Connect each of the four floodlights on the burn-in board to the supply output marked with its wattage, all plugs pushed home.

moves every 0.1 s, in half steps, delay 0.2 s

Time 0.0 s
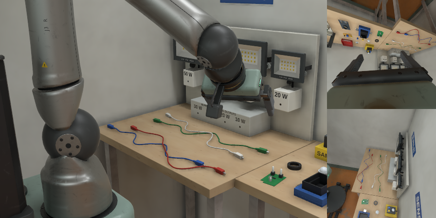C518 R540573470533572562409505542110e446482448

hold
B500503500
B500511500
B500523500
B500535500
B500544500
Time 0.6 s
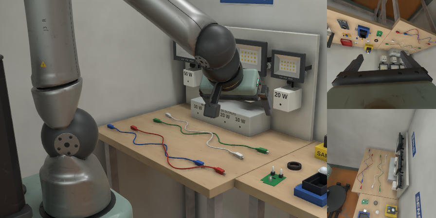C518 R538573472533572562409505542110e445482450

B499552500
B499558500
B500548500
hold
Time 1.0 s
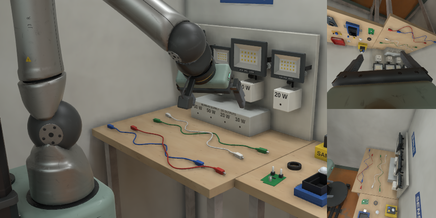C518 R525573488533572562409505542110e434482464

hold
hold
B500499499
hold
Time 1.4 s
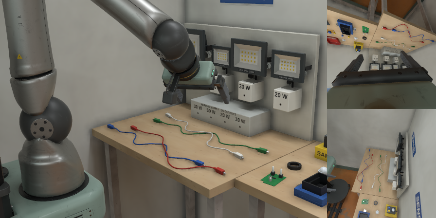C518 R520573494533572562409505542110e426482474

hold
hold
hold
hold
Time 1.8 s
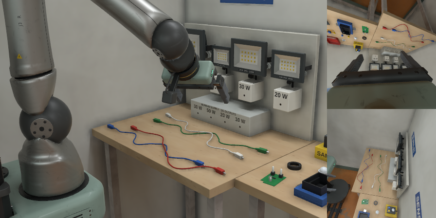C518 R520573495533572562409505542110e426482474

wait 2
R504508512492496499460
R508516529483492497460
R516530550472486495460
R520540565462480495460
R524546574456478494468
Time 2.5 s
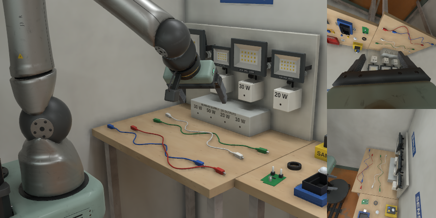C518 R521575498532575558408508539080e427482474

R526546577455476493500
R527544579454476491500
R527544579453476492500
R527542579454476491500
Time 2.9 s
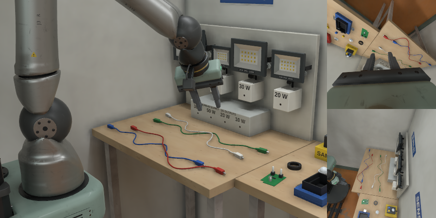C518 R525583511527588540404520521038e436482478

R529544578454476491500
R528542576453476492500
R528542576453476492500
R528546573454476491500
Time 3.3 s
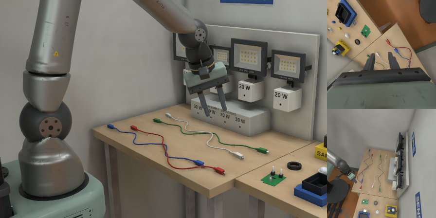C518 R532593528527596512404528494038e452486490

R528552569454476491500
R527558562454476491500
R524564557454476491500
R523566555454476491500
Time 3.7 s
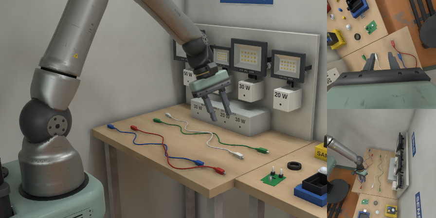C518 R539605547533592480410524464038e464496512

R523566555454476491500
R525562551455478493500
R523558545461480494500
R519542530472486495500
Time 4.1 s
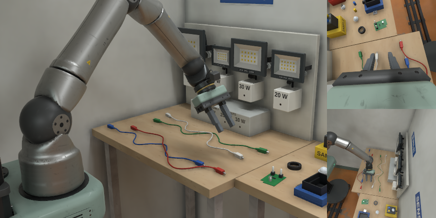C518 R544619560544579457420512441038e470515535

R515526514483492497500
R513512501493496497500
R506504495
R502500496
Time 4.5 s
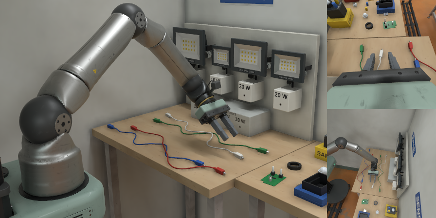C518 R549628567551566445427500432038e472531548

hold
hold
hold
R502508496
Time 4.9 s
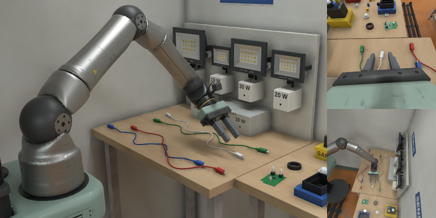C518 R550629566552566445427500431038e472532548

R507520493500498500500
R515534487498496501500
R518544484501496502500
R518544484
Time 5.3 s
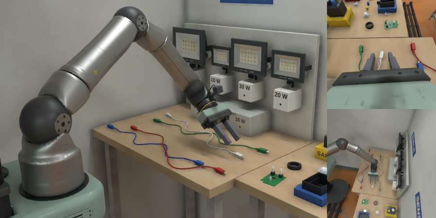C518 R551632565553566446428500430038e473533548

R513536488500498500500e517520500
R506524495
R503512498
hold
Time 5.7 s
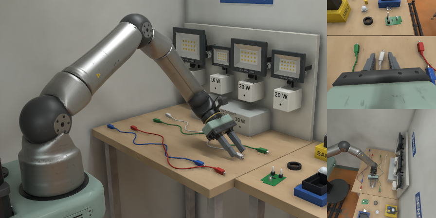C518 R554641562553566447429500429038e477538549

hold
R500500500500500500462
hold
hold
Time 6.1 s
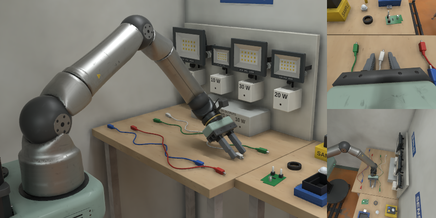C518 R554641562553566447429500429033e477539549

hold
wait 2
R500492500500498500500
R500484503500496500500
R500470510500490500500
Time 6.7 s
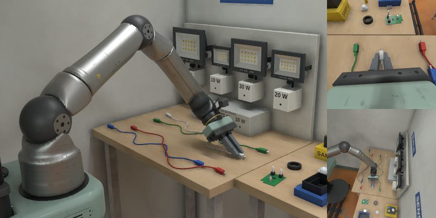C518 R554641562553566447430500429013e477539549

R500462520501480502500
R498462531503466500500
R496468542503456500500
R493478552502452499500
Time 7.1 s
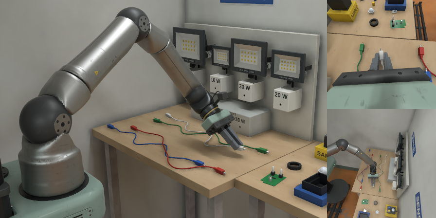C518 R554636564557566452436500423013e475533547

R492488557502450499500
R491498563503448500500
R490502564501448502500e484486499
R490504564503450500500
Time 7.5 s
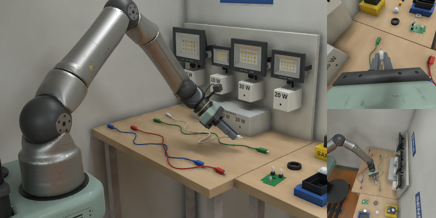C518 R553631575571566476467501406013e468525546

R488504565503450500500
R487504564503448500500
R488508558503450500500e505498494
R492514547501452502500e553496467
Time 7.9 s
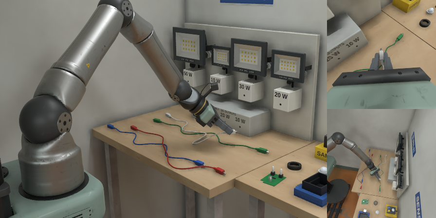C518 R551631591574567510511502401013e464523547

R502518538501452502500e596496441
R508520531504454502500e614506425
R512518526504458502500e613518421
R514512519503468500500e585520436
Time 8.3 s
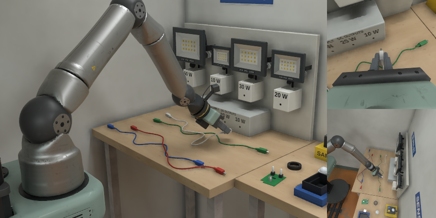C518 R550635601564568535545503411013e473523541

R516504516504480499500e555518460
R511502512e531514478
R507500507e516508488
R504500502500500500500
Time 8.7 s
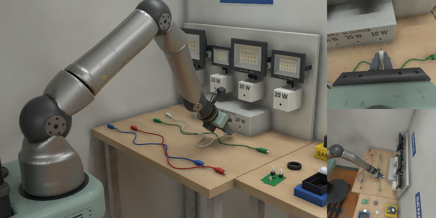C518 R552638605556567549563505422013e490527529

R503500500
hold
hold
R510494507e503504498
R519490513e508508497
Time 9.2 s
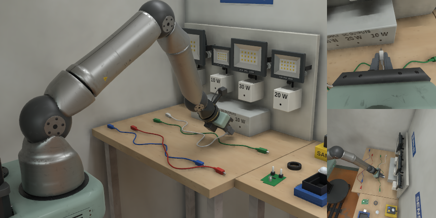C518 R553638606555567549563505422013e492528528

R523492515e507510500
R520494518e506512505
R516498516e505512506
R514500512e505510504
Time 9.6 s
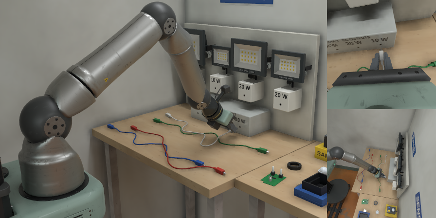C518 R557636608555567549563505422013e493529527

R514500512
R517500513
R519500516
R519500516
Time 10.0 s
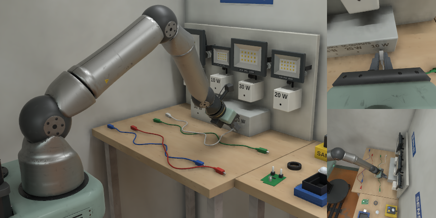C518 R559636610555568549563505422013e494531529

R518500514
hold
hold
R510500507
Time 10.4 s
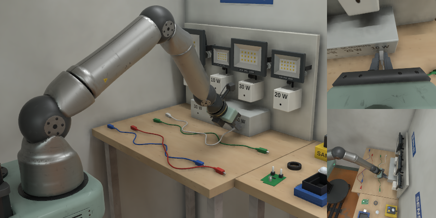C518 R560636611554569548562505422013e492532531

R504500502502500496521
R503500500
hold
R500500500
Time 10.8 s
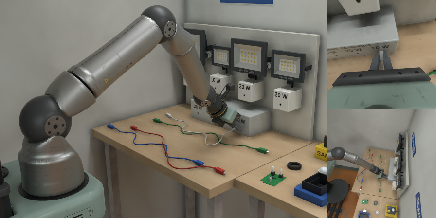C518 R560636611555568548563505422015e493531530

R499498498
R495494496
R490486490
R482476481500506500500
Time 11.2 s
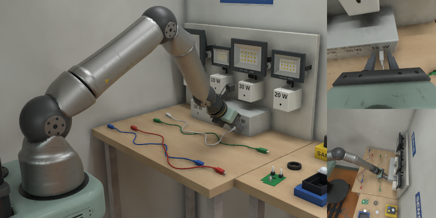C518 R560636611555567549563505422034e494532529

R473468473500516500500
R464464464500530500500e437450518
R464468450497542500500e422452529
R466478436497550500500e432460525
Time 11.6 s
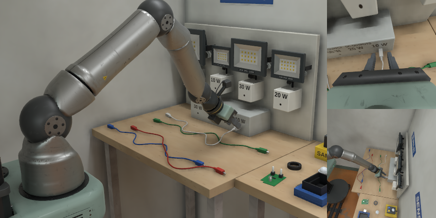C518 R556631607558567546558505419034e490525528

R470490421497554500500
R474500413497556500500
R473504408497556500500
R472506407496556501500
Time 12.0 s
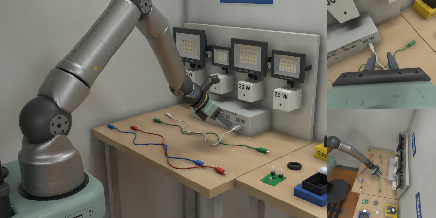C518 R549626594570567522527504404034e476517532

R472504407496556501500
R473504408497556500500
R471506408497556500500
R469508409497556500500
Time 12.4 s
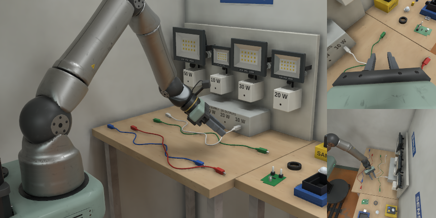C518 R542626574573568491485502401034e472514533

R470510411497556500500
R472512414496554501500
R475514422496548501500
R484512440498536501500
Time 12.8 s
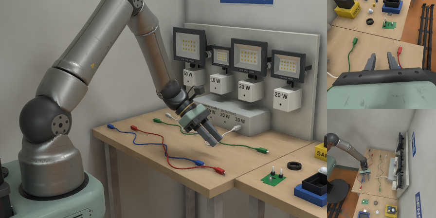C518 R536628557565567465451502413034e472514533

R494508460500522500500
R501504477
R503502490
hold
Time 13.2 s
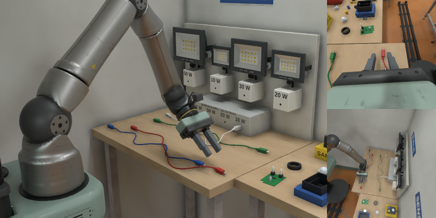C518 R532630542551567445427500432034e475515532

R502500499
hold
hold
R505514494500502500500
R511530487e521520505
